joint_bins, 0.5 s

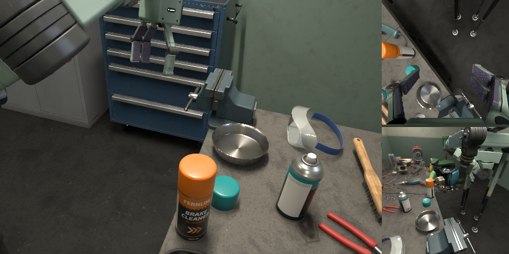R joints 71 119 -69 106 126 -115 38, 580 -103 238, -21 -18 -96, -12 98 -15, 108. Torso joints 592. Camera 340 -662 522, 43 68 -59, 87 -49 7

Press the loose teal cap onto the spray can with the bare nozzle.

122 135 112 121 105 128 42 223 129
